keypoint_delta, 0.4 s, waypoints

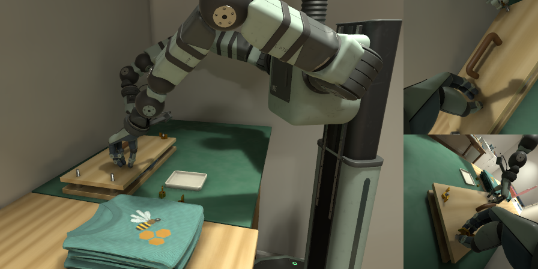R -233 299 997, -1 100 0, 24 0 -97, 9, tips 13 27 104, 20 47 105, 5 49 104, -8 36 47. L -210 318 733, -1 100 0, 92 1 -40, 13, tips 13 -26 105, 20 -52 105, 5 -52 105, -8 -34 55. Base. Camera 378, 0 31 95, 100 1 0

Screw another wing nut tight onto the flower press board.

R499486500503499491498499508t500509497i499495498m500496498r500500500 L500511500488499505512499495t502495498i500500500m500500500r500500500
